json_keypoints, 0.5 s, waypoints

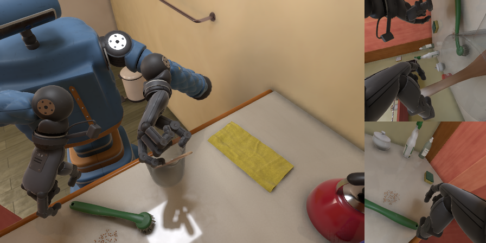R 571 12 109, 0 1 -100, 69 -73 -1, 24, tips 17 19 108, 26 74 109, 6 44 75, -13 40 67. L 630 271 197, 84 34 -42, -43 89 -14, 28, tips 17 -16 107, 27 -76 109, 6 -44 75, -13 -40 66. Camera 897 199 602, -64 22 -74, 38 92 -5
{"right": {"points": [571.9, 11.0, 229.2, 556.5, 27.6, 109.4, 586.4, -4.1, 109.1], "thumb": [17.3, 18.7, 107.5], "index": [26.4, 73.7, 109.2], "middle": [5.6, 43.8, 75.4], "ring": [-13.1, 40.2, 67.2]}, "left": {"points": [528.8, 229.9, 247.5, 619.3, 292.1, 193.6, 639.9, 249.8, 200.3], "thumb": [17.2, -16.1, 107.5], "index": [26.7, -76.5, 109.1], "middle": [5.6, -43.7, 74.9], "ring": [-13.1, -40.1, 66.4]}}

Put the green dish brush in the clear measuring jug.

{"right": {"points": [571.3, 10.7, 229.6, 556.1, 27.5, 109.7, 586.5, -4.1, 109.4], "thumb": [17.3, 19.0, 107.4], "index": [26.2, 74.0, 109.2], "middle": [5.6, 43.9, 75.5], "ring": [-13.1, 41.1, 66.7]}, "left": {"points": [479.7, 226.1, 282.9, 563.6, 291.6, 222.6, 587.8, 251.2, 231.4], "thumb": [17.1, -16.2, 107.4], "index": [26.4, -76.6, 109.1], "middle": [5.6, -43.7, 75.1], "ring": [-13.2, -40.0, 66.6]}}
